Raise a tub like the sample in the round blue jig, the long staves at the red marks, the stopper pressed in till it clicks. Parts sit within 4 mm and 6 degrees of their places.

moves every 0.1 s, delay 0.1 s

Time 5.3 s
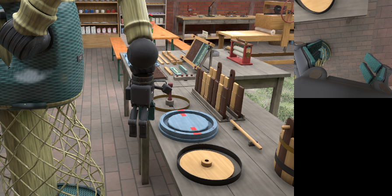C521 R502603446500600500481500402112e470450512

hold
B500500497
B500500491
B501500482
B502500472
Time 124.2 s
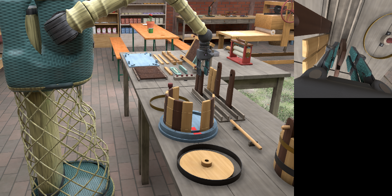C521 R593626688501600500402501481034e510495641

hold
hold
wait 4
R500498500
R500496500
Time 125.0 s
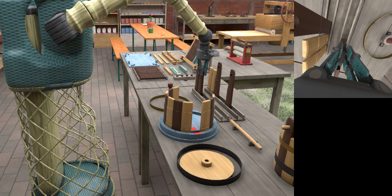C521 R593626688501600500402501481013e510495641

R500493500
R500489500
R500484500
R499481498500498500500
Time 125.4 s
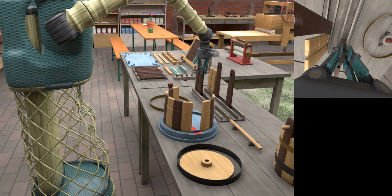C521 R593624688501600500402501481013e509493641

R499484490500491500500
R499489480500482500500
R499493471500475500500e507488466
R498497466500471501500
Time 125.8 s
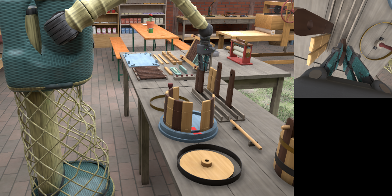C521 R592617684501600500405501468013e508487636

R498499462500467501500
R498499459500464500500
R497499457500462500500
R497499457500462501500e508496448
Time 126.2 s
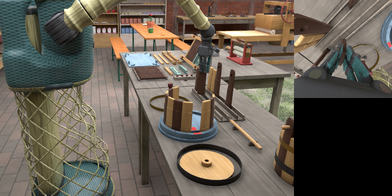C521 R592616667501600500432501427013e511483617

R497499456500462501500e507498447
R497499456500461500500e504499447
R496498457500461500500e501501447
R496497457500462500500e500503448
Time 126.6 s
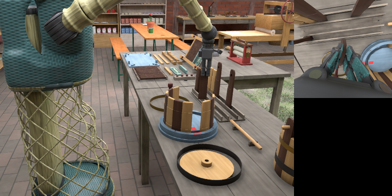C521 R590616648501600500485501401013e514482594

R496497457500462500500e499504448
R497497456499461500500e497505448
R496497457499461501500
R496497457500462501500
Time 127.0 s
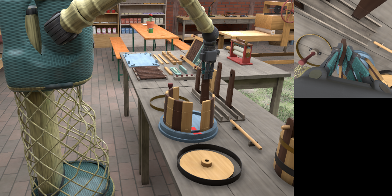C521 R588615629501600500542500409013e512483571

R497498457500462500500
R497498457500461500500e490512450
R497498458500461500500e489514451
R497499459500463500500e488514456
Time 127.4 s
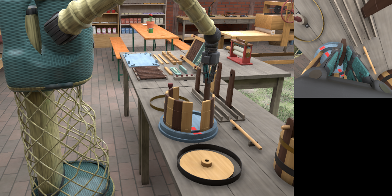C521 R586614610501600500585500448013e508487549

R497499463500466500500e488513462
R497498468500469500500e489512467
R498498474499475500500e491510474
R499500480499481500500e493508481
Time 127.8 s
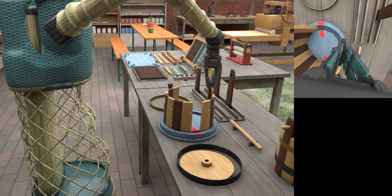C521 R585614593501600501600499498013e502493532

R500504487500487500500e497507489
R500506494500493500500
R499504498
R499501501
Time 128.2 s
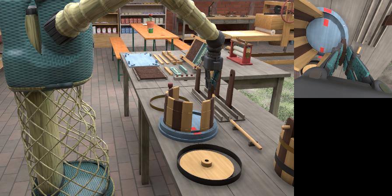C521 R585615586500600500598500519013e500496526

hold
hold
R500500500
hold
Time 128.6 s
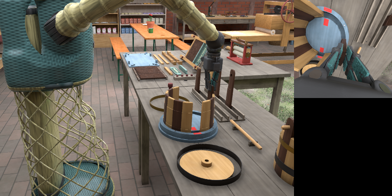C521 R585616586501600500598499519013e501496526

hold
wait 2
R500502498
R500504495
R500506496
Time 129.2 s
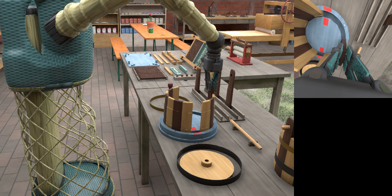C521 R585617586501600500598499519013e501496526

R500507498
R500509499
R501510500
R501511500
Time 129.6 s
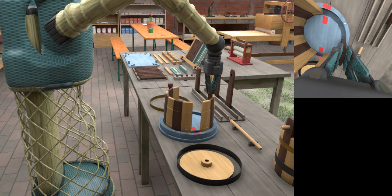C521 R585620584501600500598499519013e501498526

R500510500
R500508500
R500504501
R499501501
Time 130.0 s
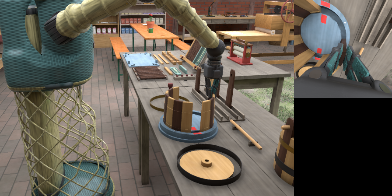C521 R585625584500600500598500519013e503500526

hold
hold
hold
R500500500500500500517
hold
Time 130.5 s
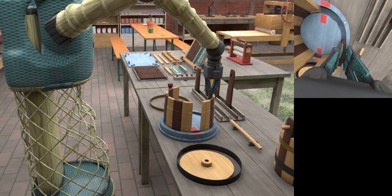C521 R585625584501600500598499519013e503500527

hold
hold
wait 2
R500498501
R500496501
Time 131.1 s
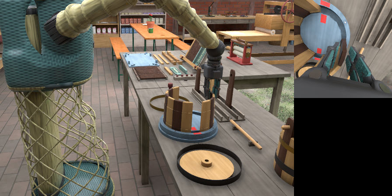C521 R585625584501600500598499519030e503500527

R499493501e498500497
R499490501
R500485500
R500482503
